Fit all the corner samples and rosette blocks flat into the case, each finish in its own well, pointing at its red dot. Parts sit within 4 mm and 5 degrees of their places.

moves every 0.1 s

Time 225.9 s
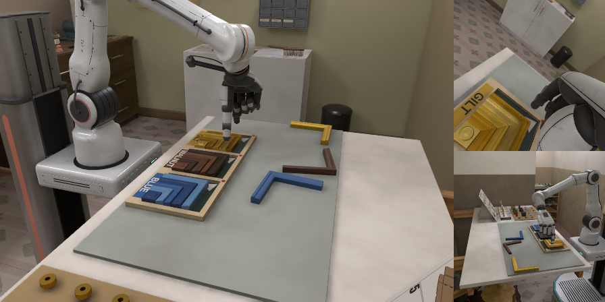C525 R507602508498600498522502598086t521493677i521639678m509562605r486557594l469555584e415502510

Rt500498500i504503500m499501517
Rt500495500i508506500m498515545
Rt500492499i509507499m499555565
Rt500493499i508506499m501582552
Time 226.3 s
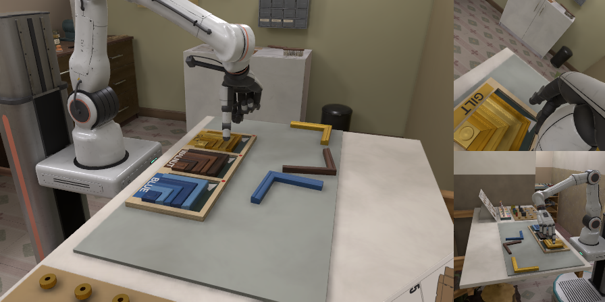C525 R507602508498600498522502598113t521486676i530645678m507595667r486557594l469555584e415502510

Rm502569524
Rm501531502
Rm501511499
hold
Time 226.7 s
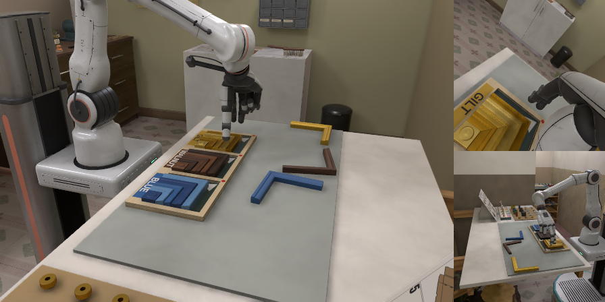C525 R507602508498600498522502598136t521484675i533648677m509647678r486557594l469555584e415502510

R500499500t500505502i500494501m500494501
R501499500t500511502i500488501m500488500
R504500502t500511501i500490500m500489500
R509500505t500511500i500495498m500489499
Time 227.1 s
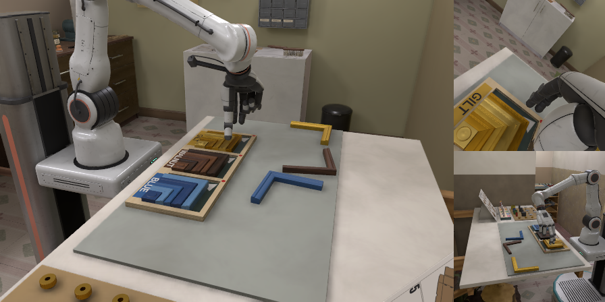C525 R508602508498600498522502598121t521494677i533635679m509636678r486557594l469555584e416502510

R513500508500501500500i500494499m500488500
R517499509i500489500m500488500
R519499510500501499500t500503498i501488500m500488500
R519499510t500509500i501489500m500488500
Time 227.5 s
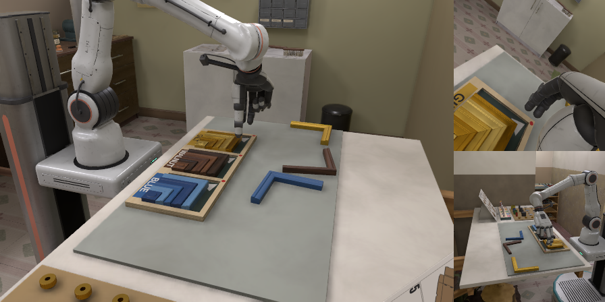C525 R516602513497600498523502597099t521502676i534623678m509620678r486557594l469555584e421504509

R519499511501501499500t500512500i500489500m500488500
R519500511t500512500i500488500m500488500
R519500510500501498500t500511500i500488500m500488500
R520499510t500511500i500488500m500488500
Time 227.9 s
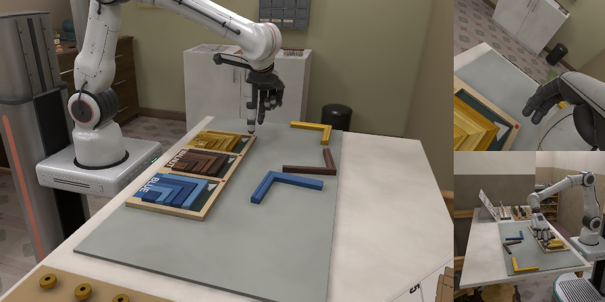C525 R525602517498600498525502597068t521517677i534608678m509605678r486557594l469555584e427505509

R519499511501501499500t500511500i500488500m500488500
R519499511501501499500t500511500i500487500m500489500
R519499510t500511500i500493500m500495500
R519499510500501498500t500511500i500494500m500496500
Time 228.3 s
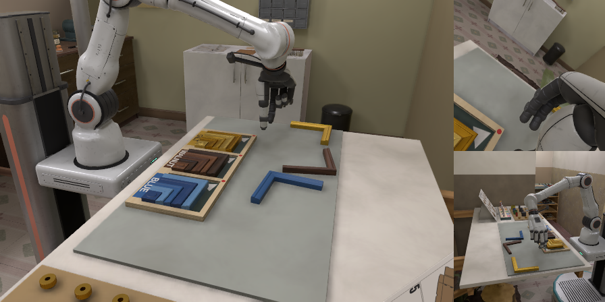C525 R534602523498600499525501597042t521531677i534595678m509593678r486557594l469555584e434508509

R519499510t500511500
R519499511501501499500t500501500
R519499511501501499500t500506499i499495499m500496499r500500498l501501498
R518499510t500504500i500499500m500501500r499500500l501500500
